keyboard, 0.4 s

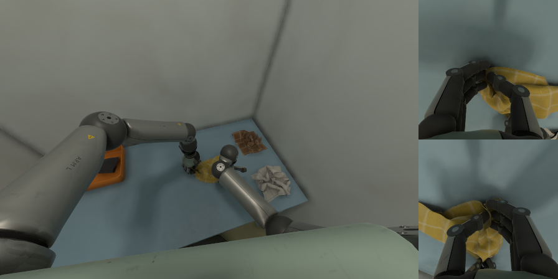R 79 770 347, -2 100 0, -11 0 -99, 0, tips 0 -6 142, 23 6 145, 0 12 146, -23 6 145. L -91 770 401, 0 100 0, 79 0 61, 0, tips 0 6 142, 23 -6 144, 0 -12 146, -23 -8 145. Base. Head -7 52. Camera 1591, 0 79 62, 100 0 0

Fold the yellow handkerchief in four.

R> d4 r16 w15 i2 q3 l1 thumb 0 1 0 L> a6 r19 s1 i1 q13 l1
